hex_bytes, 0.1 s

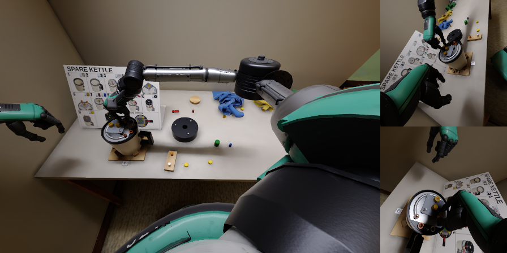R -253 397 355, 0 100 0, -98 0 22, 5, tips 14 31 125, 17 58 126, 7 45 70, -10 42 61, -21 41 56. L -447 369 256, -1 100 0, -75 0 -66, 22, tips 15 -21 124, 15 -73 125, 6 -43 74, -10 -40 66, -21 -39 60. Base. Head -32 48. Camera 567, 2 77 63, 100 -3 0

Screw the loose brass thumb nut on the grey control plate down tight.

800800800800800800EBC8037D78007F58287FF800800800800800800800800800800800800800800800C4C800800800800800800800800800800800800800800800800800800800800
